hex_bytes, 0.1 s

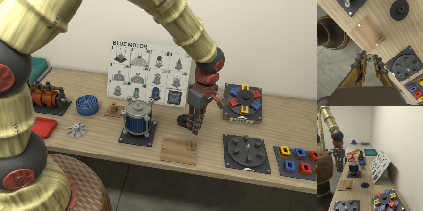R 161 618 592, 0 100 1, 75 0 66, 19. Base. Camera 1614, 3 66 75, 100 -4 0

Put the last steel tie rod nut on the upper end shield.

90C7CC7768078095D9E4F800800800
